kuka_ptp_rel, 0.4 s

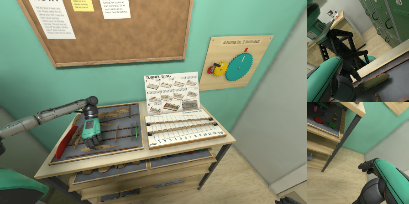R joints 80 106 -125 119 -164 18 -114, 301 -432 791, 0 0 -100, 100 0 0, 96, tips 15 -12 123, 21 106 124, 4 106 125, -13 107 122, -28 104 102. L joints 56 72 -64 84 108 -111 -137, 333 411 902, -9 -5 -99, 87 48 -11, 4, tips 15 -33 124, 16 -60 126, 6 -44 74, -10 -40 66, -21 -39 60. Torso joints 301. Base. Head 15 30. Camera 118 24 1375, 79 23 -56, 27 -96 -2

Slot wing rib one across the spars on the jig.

L: PTP_REL {A1 -0.51, A2 -0.48, A3 -0.19, A4 -0.76, A5 -0.49, A6 0.55, A7 -0.62}
L: GRIP(4.3)
